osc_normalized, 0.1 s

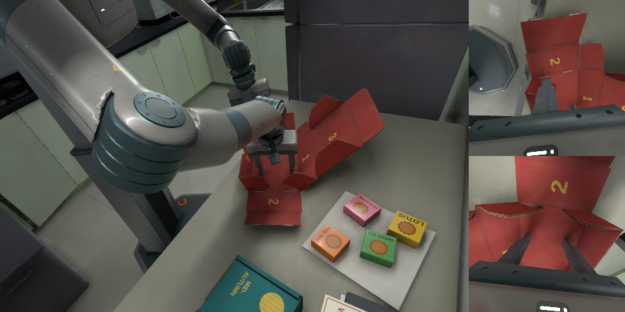R 492 -131 17, 1 27 -96, -100 4 0, 80. L 449 21 58, 19 -17 -97, 98 -3 20, 0. Base. Camera 524 -706 585, -19 74 -65, 98 10 -18

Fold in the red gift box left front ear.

[0.000, -0.002, 0.000, 0.000, 0.000, 0.000, -0.26, -0.052, -0.065, -0.023, 0.034, 0.014, 0.009, 1.00, 0.000, 0.000, 0.000]
